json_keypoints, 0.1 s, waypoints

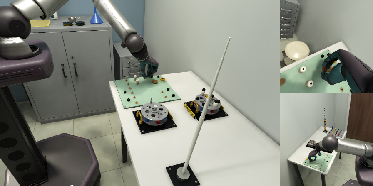R 590 -82 43, 0 0 -100, 96 29 0, 16, tips 15 31 124, 24 62 125, 6 61 125, -10 41 61, -21 39 56. Base. Camera 151 -760 486, 42 71 -57, 87 -48 4
{"arm": {"points": [589.7, -81.4, 162.8, 572.6, -87.2, 42.8, 607.3, -76.7, 42.8], "thumb": [15.0, 30.6, 124.0], "index": [23.6, 62.3, 125.1], "middle": [6.1, 61.3, 124.8], "ring": [-9.8, 40.5, 61.1], "little": [-21.4, 39.4, 55.7]}, "base": [0.0, 0.0, 0.000]}

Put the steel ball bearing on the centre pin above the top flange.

{"arm": {"points": [569.2, -125.2, 205.9, 559.0, -128.7, 85.9, 579.4, -122.5, 85.9], "thumb": [15.2, 35.1, 123.1], "index": [23.4, 60.3, 124.5], "middle": [6.2, 60.3, 124.4], "ring": [-9.9, 41.5, 59.5], "little": [-21.4, 40.5, 54.0]}, "base": [-0.1, 0.3, 0.000]}
